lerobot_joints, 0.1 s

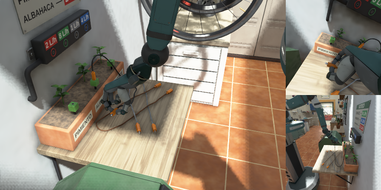R joints -16 59 110 -26 31, 570 181 98, -2 32 -95, 99 -14 -7, 3, tips 18 31 106, 19 54 108, 7 45 63. Torso joints 815. Base. Camera 218 724 619, 34 -74 -58, -91 -41 -2
{"j1.pos": -16.3, "j2.pos": 59.4, "j3.pos": 109.6, "j4.pos": -26.2, "j5.pos": 31.3, "grip.pos": 3, "thumb_x.pos": 18.0, "thumb_y.pos": 31.4, "thumb_z.pos": 106.3, "index_x.pos": 19.0, "index_y.pos": 54.5, "index_z.pos": 107.7, "middle_x.pos": 6.6, "middle_y.pos": 44.7, "middle_z.pos": 62.6, "t1.pos": 815.5, "forward.pos": 0.0, "left.pos": 0.0, "turn_left.pos": 0.0}

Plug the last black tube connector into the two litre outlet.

{"j1.pos": -15.6, "j2.pos": 55.5, "j3.pos": 108.9, "j4.pos": -18.6, "j5.pos": 39.8, "grip.pos": 0, "thumb_x.pos": 17.4, "thumb_y.pos": 34.1, "thumb_z.pos": 104.4, "index_x.pos": 20.0, "index_y.pos": 48.6, "index_z.pos": 105.2, "middle_x.pos": 6.6, "middle_y.pos": 44.5, "middle_z.pos": 62.7, "t1.pos": 815.5, "forward.pos": 0.0, "left.pos": 0.0, "turn_left.pos": 0.0}
